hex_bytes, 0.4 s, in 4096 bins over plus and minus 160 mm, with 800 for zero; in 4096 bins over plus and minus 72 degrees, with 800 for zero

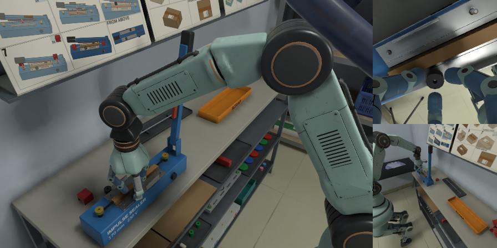R -131 556 505, 0 100 0, 100 0 -2, 27, tips 0 -21 147, 19 11 147, -19 11 146. Base. Camera 1489, 1 57 82, 100 -1 0

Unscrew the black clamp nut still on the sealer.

8027FE835800800800FA98008257F27E27EA7F481D7EA7F4800800800
